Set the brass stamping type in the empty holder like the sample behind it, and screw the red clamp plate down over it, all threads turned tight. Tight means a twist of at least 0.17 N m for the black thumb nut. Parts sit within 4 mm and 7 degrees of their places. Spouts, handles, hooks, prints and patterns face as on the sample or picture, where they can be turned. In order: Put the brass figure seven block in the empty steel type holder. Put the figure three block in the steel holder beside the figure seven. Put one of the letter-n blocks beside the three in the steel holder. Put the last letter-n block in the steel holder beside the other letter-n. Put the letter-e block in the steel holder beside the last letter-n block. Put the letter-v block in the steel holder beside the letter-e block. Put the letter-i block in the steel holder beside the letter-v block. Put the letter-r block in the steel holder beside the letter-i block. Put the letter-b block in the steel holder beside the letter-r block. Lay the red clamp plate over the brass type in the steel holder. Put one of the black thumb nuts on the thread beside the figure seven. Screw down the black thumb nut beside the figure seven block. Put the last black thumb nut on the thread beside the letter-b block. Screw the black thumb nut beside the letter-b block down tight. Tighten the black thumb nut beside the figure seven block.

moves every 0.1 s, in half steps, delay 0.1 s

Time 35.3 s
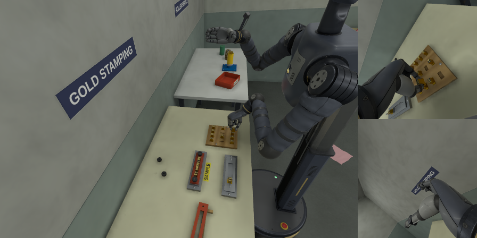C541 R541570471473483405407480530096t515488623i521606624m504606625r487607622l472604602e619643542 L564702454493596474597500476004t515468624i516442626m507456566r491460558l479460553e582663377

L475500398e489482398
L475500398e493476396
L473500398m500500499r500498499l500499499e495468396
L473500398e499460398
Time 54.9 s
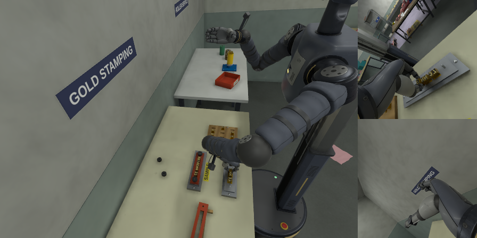C541 R541570470473483405407480530096t515488623i521606624m504606625r487607622l472604602e619643542 L547710386505599513403502524004t515467624i516441625m507455562r490458556l478458551e544612336

hold
L500502500
hold
hold
Lt501492498i501508498
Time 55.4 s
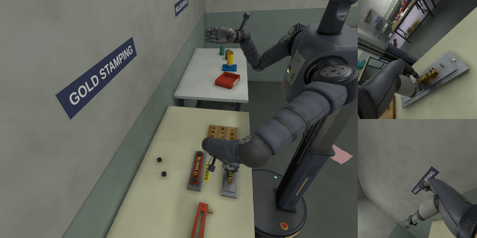C541 R541570470473483405407480530096t515488623i521606624m504606625r487607622l472604602e619643542 L547712386505599513403502524004t515467624i516441625m507455562r490458556l478458551e544613336

L500498500t500497499i500503499
Lt500501500i500499500
Lt500502500i500498500
Lt500503500i500497500
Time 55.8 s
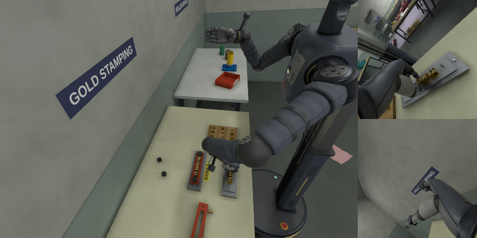C541 R541570470473483405407480530096t515488623i521606624m504606625r487607622l472604602e619643542 L547712386505599513403502524005t515468624i516440625m507455562r490458556l478458551e544613336

Lt500504500i499496500
Lt500505500i499494500m500501505r500500503l500501504
Lt500504500m500501504r500501504l500501503
Li500497500m500501507r500502507l501502505
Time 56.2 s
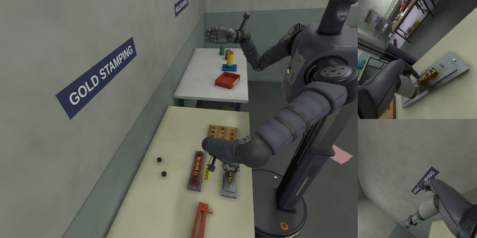C541 R541570470473483405407480530096t515488623i521606624m504606625r487607622l472604602e619643542 L547712386505599513403502524011t515471624i515436625m507455563r490458556l478458551e544613336

Lm500500503l500500503
L500498500r500499503l500499503
L500486500m500500502r500500502l500500502
L502474506r500500502
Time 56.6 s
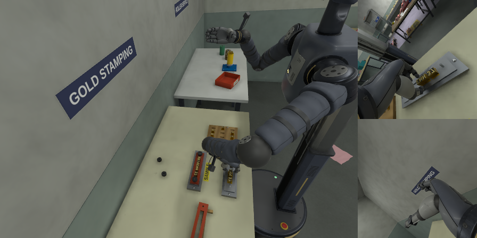C541 R541570470473483405407480530096t515488623i521606624m504606625r487607622l472604602e619643542 L547712386505599513403502524015t515474624i515432626m507456569r490460563l478460556e544612336

L508466528502500500500
L515464556m499500502l501500501
L521474582504500498500m499500502r500501501l501500501e479500542
L525488598508500498500m500500502e477510556
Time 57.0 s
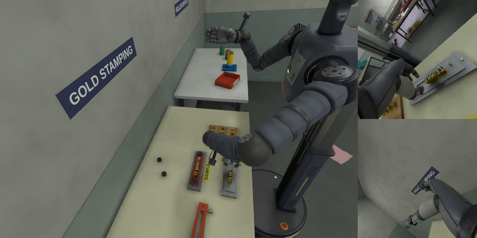C541 R541569470473483405407480530096t515488623i521606624m504606625r487607622l472604602e619643542 L548705392505599514403502524015t515474624i515432626m507456571r490459565l478460558e543610337

L525496604510500498500m500500502l500501501e481520560
L527498604510500498500m500500502e485524562
L527500602512500500500e489524564
L527500602512500498500e493526566
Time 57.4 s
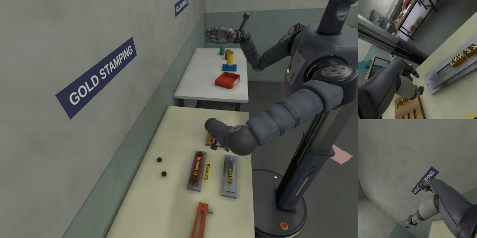C541 R541570470473483405407480530096t515488623i521606624m504606625r487607622l472604602e619643542 L554703415507598520403502524015t515474624i515432626m506457574r490460566l478461559e538614350

L527500604512500498500e495526568
L527502604512500498500e499526572
L527506602510500500500e503526574
L525512598508500500500e509528576
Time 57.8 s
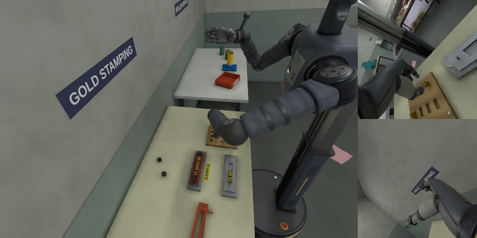C541 R541569470473483405407480530096t515488623i521606624m504606625r487607622l472604602e619643542 L560703438508596528403501524015t515474624i515432626m506457574r490460566l478461559e537620366

L521530574506500500500e517534564
L513544548506500500500e519532548
L506540522
L500528504
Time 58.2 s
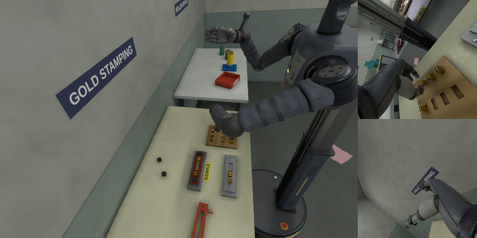C541 R541570471473483405407480530096t515488623i521606624m504606625r487607622l472604602e619643542 L564709455508594533403500524015t515474624i515432626m506457574r490460566l478461559e540626380

L498516498
hold
hold
hold
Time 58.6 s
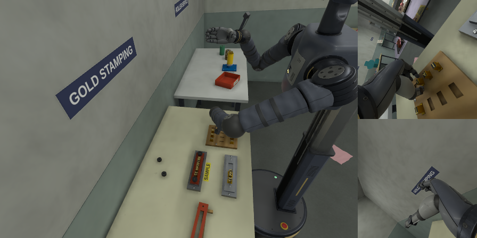C541 R541569470473483405407480530096t515488623i521606624m504606625r487607622l472604602e619643542 L564714456508594533403500524015t515474624i515432626m506457574r490460566l478461559e542629382

Lt500496500i500506500
hold
Lt500496500i500506500
Lt500496500i501506500
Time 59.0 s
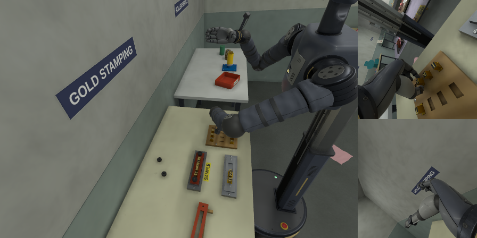C541 R541570470473483405407480530096t515488623i521606624m504606625r487607622l472604602e619643542 L564713456508594533403500524012t515472624i515434626m506457574r490460566l478461559e541629381

Li501506500
Lt500497500i501506499
Lt500499500i500503499
Lt501495499i501507498m500500499r500499499l501500499
